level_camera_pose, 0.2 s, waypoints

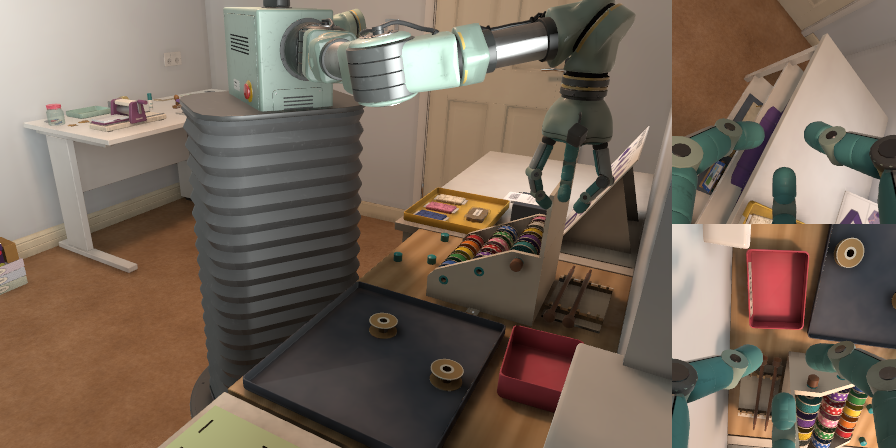R 340 270 744, 0 100 0, -60 0 80, 36, tips 0 -26 147, 23 13 147, -23 13 147. L 176 236 1851, 54 71 46, 54 -71 45, 33, tips 0 25 146, 21 -12 147, -22 -12 147. Base. Camera 594, 0 39 92, 100 -1 0
R585568436500600500440500580036t500500500i500500500m500500500 L544559713554571546554429545033t500500500i500500500m500500500 B500500500

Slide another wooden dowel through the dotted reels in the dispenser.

R585567436500600500440500580036 L544559713554571546554429546033m501500500 B502500566
